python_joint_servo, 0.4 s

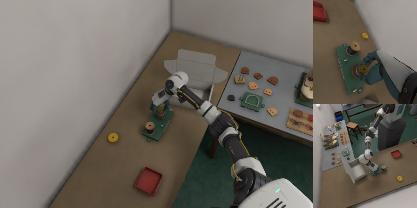R joints 33 58 60 80 -82 -57, 465 -593 888, 0 1 -100, 84 54 0, 30, tips 14 24 124, 24 68 125, 6 68 125, -10 43 56, -22 42 51. Torso joints 325. Base. Camera 204 145 2051, 21 -54 -82, -95 -30 -4
arm.servo_j([0.574, 1.004, 1.055, 1.388, -1.424, -0.998])
arm.gripper.move(0.030)
arm.move_thumb(0.014, 0.024, 0.124)
arm.move_index(0.024, 0.068, 0.125)
arm.move_middle(0.006, 0.068, 0.125)
arm.move_ring(-0.010, 0.043, 0.056)
arm.move_little(-0.022, 0.042, 0.051)
torso.move(0.325)
base.move(0.000, 0.000, 0.000)

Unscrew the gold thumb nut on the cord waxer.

arm.servo_j([0.150, 1.165, 1.457, 1.239, -0.987, -0.136])
arm.gripper.move(0.036)
arm.move_thumb(0.014, 0.020, 0.124)
arm.move_index(0.024, 0.072, 0.125)
arm.move_middle(0.006, 0.071, 0.125)
arm.move_ring(-0.011, 0.042, 0.056)
